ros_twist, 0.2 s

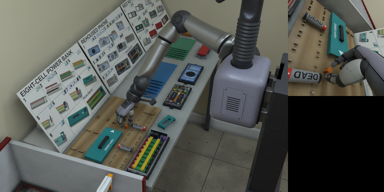R 486 -13 22, 0 0 -100, 51 86 0, 9, tips 12 23 104, 13 55 105, 6 36 63, -8 34 55. Base. Camera -64 1010 1065, 33 -72 -61, -92 -40 -1

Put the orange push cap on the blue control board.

twist: {linear: {x: 0.000, y: 0.000, z: 0.000}, angular: {x: 0.00, y: 0.00, z: 0.00}}
gripper: {position: 0.003}
thumb: {thumb_x: 0.000, thumb_y: 0.005, thumb_z: 0.000}
index: {index_x: 0.000, index_y: -0.005, index_z: 0.000}
middle: {middle_x: 0.000, middle_y: 0.000, middle_z: 0.000}
ring: {ring_x: 0.000, ring_y: 0.000, ring_z: 0.000}
cmd_vel: {linear: {x: 0.000, y: 0.000}, angular: {z: 0.00}}
